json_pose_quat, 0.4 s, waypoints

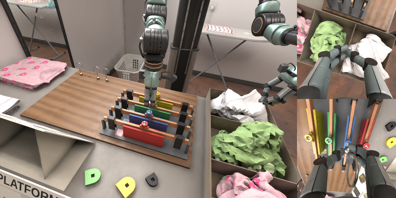R 584 -247 999, 0 1 -100, 100 -7 -1, 5, tips 0 -11 145, 12 11 146, -12 12 146. L 588 179 1047, 1 -42 -91, -100 0 -1, 0, tips 0 6 144, 12 -3 146, -12 -3 146. Base. Camera 1045 -265 1397, -76 2 -64, -3 100 6
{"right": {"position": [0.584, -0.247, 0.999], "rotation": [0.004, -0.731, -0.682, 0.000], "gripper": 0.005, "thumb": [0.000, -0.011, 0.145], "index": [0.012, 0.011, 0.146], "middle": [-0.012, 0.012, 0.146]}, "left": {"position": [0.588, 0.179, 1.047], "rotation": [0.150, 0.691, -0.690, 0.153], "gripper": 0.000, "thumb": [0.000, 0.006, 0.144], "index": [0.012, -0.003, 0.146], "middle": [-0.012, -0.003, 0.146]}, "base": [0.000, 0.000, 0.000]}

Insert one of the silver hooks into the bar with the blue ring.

{"right": {"position": [0.584, -0.245, 1.000], "rotation": [0.002, -0.731, -0.682, 0.001], "gripper": 0.000, "thumb": [0.000, -0.004, 0.142], "index": [0.012, 0.005, 0.144], "middle": [-0.012, 0.006, 0.144]}, "left": {"position": [0.588, 0.181, 1.046], "rotation": [0.150, 0.691, -0.690, 0.154], "thumb": [0.000, 0.005, 0.144], "index": [0.012, -0.002, 0.146], "middle": [-0.012, -0.002, 0.146]}, "base": [0.000, 0.001, 0.001]}
